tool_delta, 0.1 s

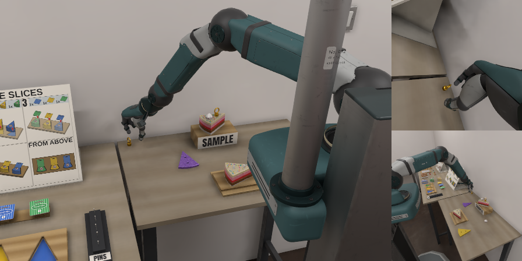R -198 725 1186, -1 98 17, -81 -11 57, 26, tips 15 17 124, 15 71 126, 6 44 74. Base. Camera 785, 1 51 86, 100 -2 0

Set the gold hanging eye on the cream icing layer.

R500500501500500499498t500503500i500498499m500500499 B500500500
